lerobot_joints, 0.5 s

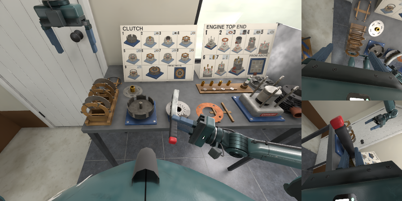R joints 33 71 -77 126 42 25 -72, 354 -96 75, 43 90 6, 14 -14 98, 18. L joints 124 34 -111 70 116 -98 33, 534 243 266, 0 0 -100, 0 -100 0, 110. Torso joints 325. Base. Camera 109 -2 434, 70 -2 -72, -3 -100 0
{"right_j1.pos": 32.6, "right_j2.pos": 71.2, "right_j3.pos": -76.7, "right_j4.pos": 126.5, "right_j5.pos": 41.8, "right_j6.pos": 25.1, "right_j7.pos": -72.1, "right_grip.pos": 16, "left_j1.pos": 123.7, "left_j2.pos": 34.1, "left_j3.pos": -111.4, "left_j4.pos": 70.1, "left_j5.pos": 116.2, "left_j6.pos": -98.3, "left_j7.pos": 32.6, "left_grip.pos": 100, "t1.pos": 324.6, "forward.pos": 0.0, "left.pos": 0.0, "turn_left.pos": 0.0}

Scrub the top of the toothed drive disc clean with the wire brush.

{"right_j1.pos": 39.4, "right_j2.pos": 68.5, "right_j3.pos": -78.9, "right_j4.pos": 120.0, "right_j5.pos": 36.3, "right_j6.pos": 25.1, "right_j7.pos": -60.1, "right_grip.pos": 0, "left_j1.pos": 123.7, "left_j2.pos": 34.0, "left_j3.pos": -111.4, "left_j4.pos": 70.0, "left_j5.pos": 116.2, "left_j6.pos": -98.3, "left_j7.pos": 32.6, "left_grip.pos": 100, "t1.pos": 324.3, "forward.pos": -0.2, "left.pos": -0.1, "turn_left.pos": 0.0}
